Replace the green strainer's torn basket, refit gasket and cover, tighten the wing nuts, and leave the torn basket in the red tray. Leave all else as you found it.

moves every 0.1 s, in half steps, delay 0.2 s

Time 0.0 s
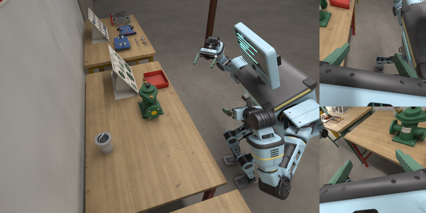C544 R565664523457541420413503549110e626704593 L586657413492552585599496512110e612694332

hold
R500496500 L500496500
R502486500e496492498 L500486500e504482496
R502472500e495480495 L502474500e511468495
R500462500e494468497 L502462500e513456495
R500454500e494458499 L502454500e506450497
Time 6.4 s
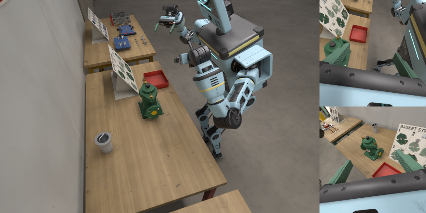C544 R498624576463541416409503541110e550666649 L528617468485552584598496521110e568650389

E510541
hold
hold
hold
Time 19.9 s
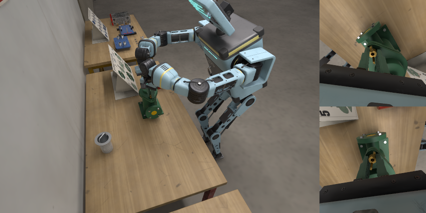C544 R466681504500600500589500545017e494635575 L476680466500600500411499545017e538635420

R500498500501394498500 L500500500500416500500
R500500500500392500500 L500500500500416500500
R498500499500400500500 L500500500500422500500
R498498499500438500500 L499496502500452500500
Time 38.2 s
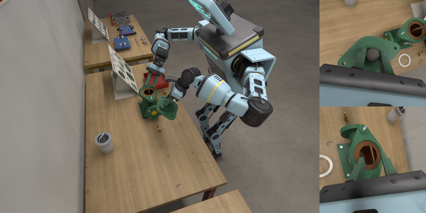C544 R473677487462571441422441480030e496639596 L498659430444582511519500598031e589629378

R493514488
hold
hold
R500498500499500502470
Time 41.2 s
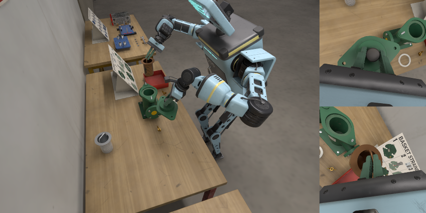C544 R469648533438571466422441520005e510624627 L498659430444582511519500598031e589629378

R500514610500530500500
R500532606500530500500e559512556
R500548596500530500500
R502566582500526500500
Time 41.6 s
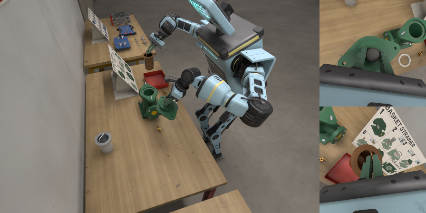C544 R469652557432571481428441537005e523627641 L498659431444582511519500598031e589629378

R503582565502522501500
R501594542502514501500
R501600519500506500500
R502600507
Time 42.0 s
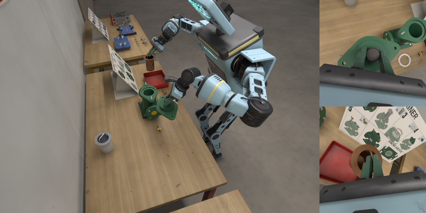C544 R469669571429571493435440548005e531632648 L498659431444582511519500598031e589629378

R501592502
R502568501e493512494
R502544501
R502524501
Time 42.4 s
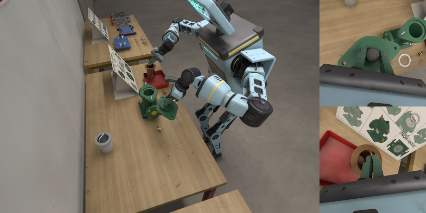C544 R469689572430571493436441549005e531637648 L498659431444582511519500598031e589629378

R504520501
hold
R502502501
hold
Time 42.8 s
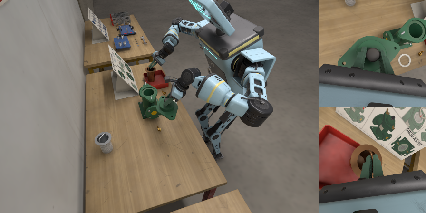C544 R469693572429570493436440548005e531638647 L498659430444582511519500598031e589629378

hold
R500502500501500498525
R500500500
R502494501
R504488501
R512474503
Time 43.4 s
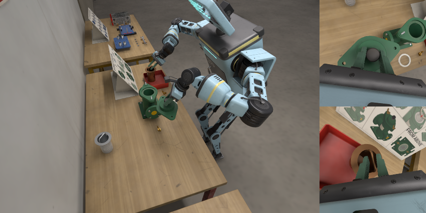C544 R469693571430571493435441548030e530638647 L498660430444582511519500598031e589629378

R520454503
R526428497
R524412488500500500520
R503420461500498500500
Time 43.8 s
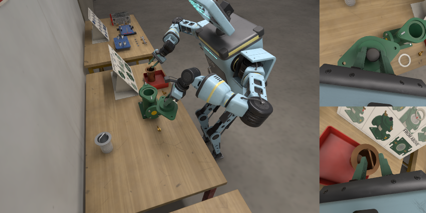C544 R472685572430571493435441548030e533636649 L498659431444582511519500598031e589629378

R478440431500494500500
R455464415500494500500e415486431
R446480410500494500500
R444484410500494500500
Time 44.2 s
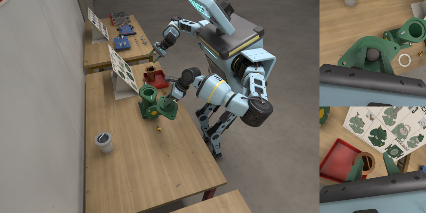C544 R471670561430571491434441546050e521632640 L498659431444582511519500598031e589629378

R444484410499494502500
R444486410499494502500
R444486410500494500500e452490420
R444486412498494499500e459488418
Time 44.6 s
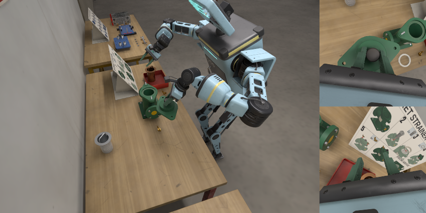C544 R458667541431571488432441543050e506632621 L498659431444582511519500598031e589629378

R444486412499494502500e463492415
R444488412499492502500e468494412
R444484410499492502500
R446486412499494502500
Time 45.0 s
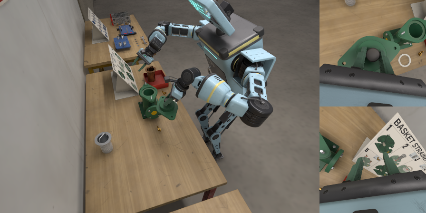C544 R446664521431571485430441540050e498629602 L498660430444582511519500598031e589629378

R448488419499494502500
R458490436
R471492457500496500500
R485496479
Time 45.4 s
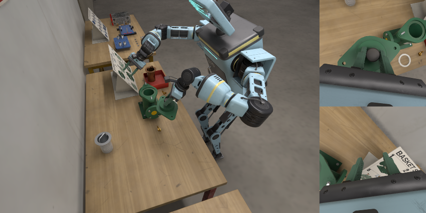C544 R434661503432571482428441537050e494628584 L498659430444582511519500598031e589629378

hold
R501500502498500501500
R501500502
hold
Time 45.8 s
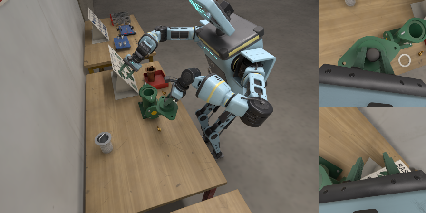C544 R431661498432571481428441536050e494628581 L498659430444582511519500598031e589629378

hold
B500502500
B501506500
B503510500
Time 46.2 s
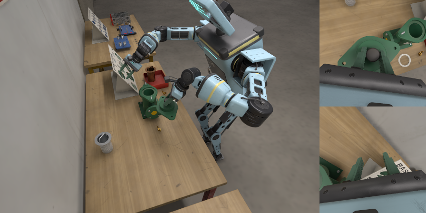C544 R431661498432571481428441537050e494628581 L498659430444582511519500598031e589629377

B504513500
B504517500
B505521500
B506524500
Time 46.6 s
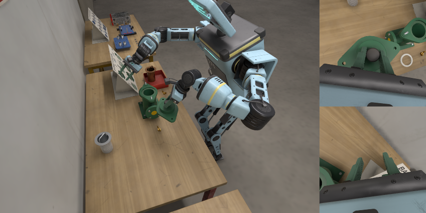C544 R431661493432571481428441537050e494628575 L498660425444582511519500598031e589629372

B507526500
B508529501
B508532501
B509534500
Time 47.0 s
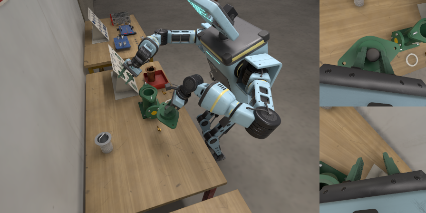C544 R432661481432571481428441537050e495628563 L499659413444582510519500598031e589629360

B509535500
B509536500
B510538500
B510538500
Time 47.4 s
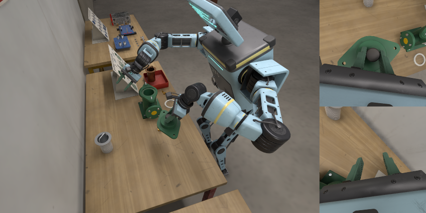C544 R432661465432571481428441537050e495628548 L500659397444582510519500598031e590629344

B510538501
B510538501
B510537500
B509536500
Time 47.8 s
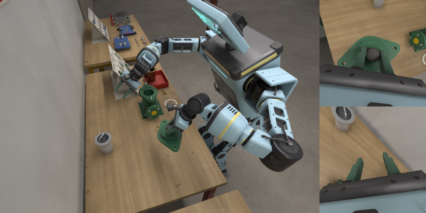C544 R433661447432571481428441537050e495628530 L500659379444582510519500598031e591629326

B509535500
B509533500
B508531500
B507529500
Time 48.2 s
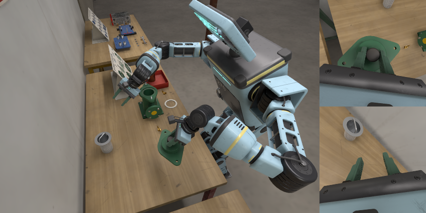C544 R433661431432571481428441537050e496628514 L501659363444582510519500598031e591629311

B507526500
B506522501
B505519501
B504516500
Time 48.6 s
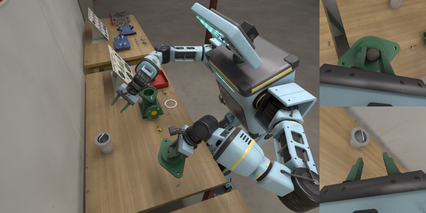C544 R434661419432571481428441537050e496628502 L501660351444582510519500598031e592629299

B503512500
B502508500
B501504500
hold
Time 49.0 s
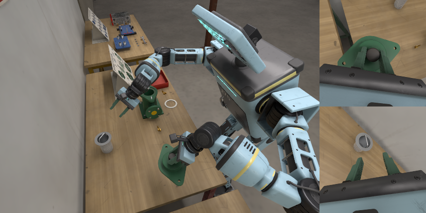C544 R434661413432571481428441536050e497628496 L502660345444582510518500598031e592629293

B500501500
B501502500
B501503500
B501504500
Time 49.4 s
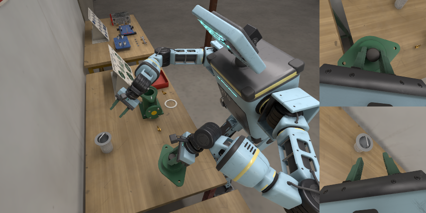C544 R434661413432571481428441537050e497628496 L502659345444582510519500598031e592629292

B501504500
B501505500
B501506500
B502507500
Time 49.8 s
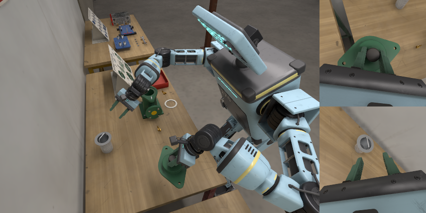C544 R434661411432571481428441537050e497628494 L502659343444582510519500598031e592629291

B502508500
B502508500
B502508500
B503509500
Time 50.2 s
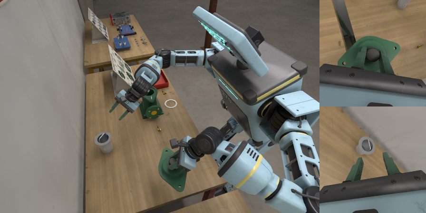C544 R434661407432571481428441537050e497628491 L502660340444582510519500598031e592629287

B503510500
B503510500
B502510500
B502510500
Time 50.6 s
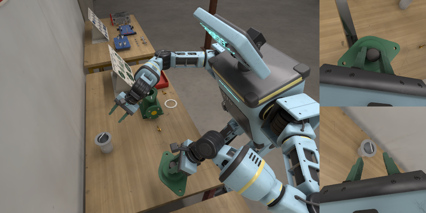C544 R434661403432571481428441537050e497628486 L502660335444582510519500598031e592629283

B503510500
B503510500
B503510500
B502510500
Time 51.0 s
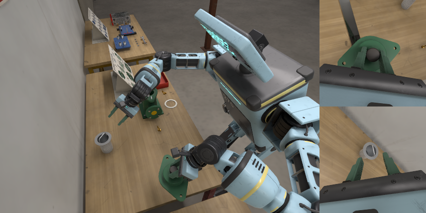C544 R434661399432571481428441537050e497628482 L502659331444582510519500598031e592629278

B502510500
B503510500
B503510500
B502509501
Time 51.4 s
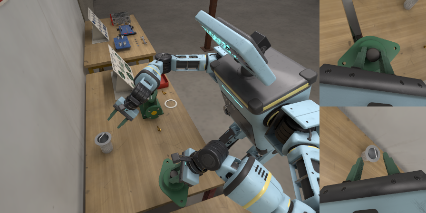C544 R435661394432571481428441537050e497628477 L502659326444582510519500598031e593629274

B502508501
B502508500
B502507499
B502506500
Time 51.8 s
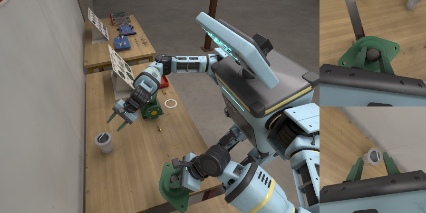C544 R435661390432571480428441536050e497628473 L503659322444582510518500598031e593629270

B502506500
B501505500
B501504500
B501503500
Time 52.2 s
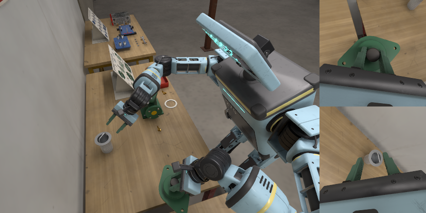C544 R435661387432571481428441536050e497628470 L502660320444582510518500598031e593629267

B500503500
hold
hold
hold
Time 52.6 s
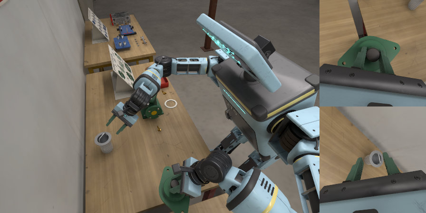C544 R435661386432571481428441536050e498628469 L503660318444582510518500598031e593629266

hold
hold
hold
hold
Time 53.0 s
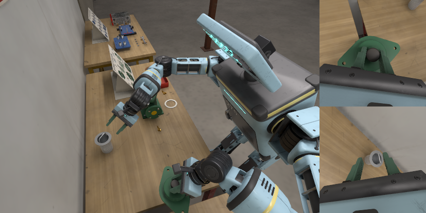C544 R435661386432571481428441536050e498628469 L503659319444582510518500598031e593629266

hold
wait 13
R488516513
R475534528
R460552545
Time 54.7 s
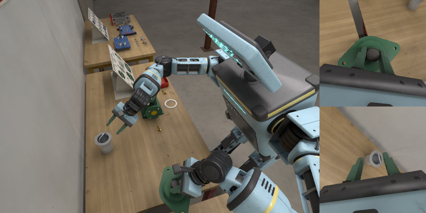C544 R434662387432571480428441536050e498629470 L503659318444582510518500598031e593629266

R451562555
R448570558
R449566554
R461550543
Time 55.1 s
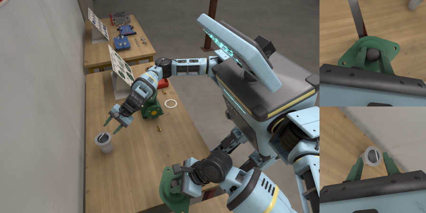C544 R424675398432571481428441537050e498636476 L503659319444582510518500598031e593629266

R475534530
R488516513
R496504505
hold
